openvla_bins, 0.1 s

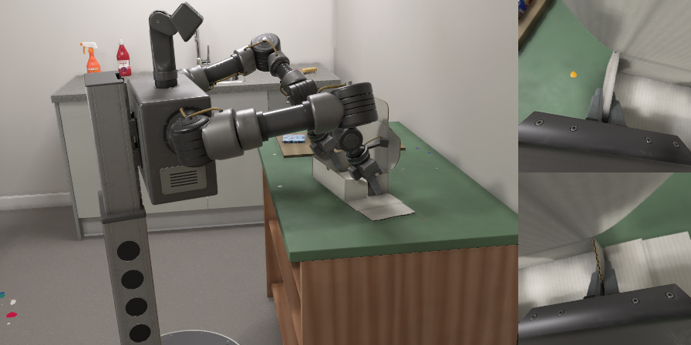R 354 53 1618, 50 75 44, 31 32 -89, 3. L 262 -29 1806, 51 73 47, 32 34 -88, 9. Base. Camera 652, -4 -94 -35

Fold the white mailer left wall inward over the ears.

128 128 128 128 128 128 11 128 129 128 128 128 128 15 128 128 128
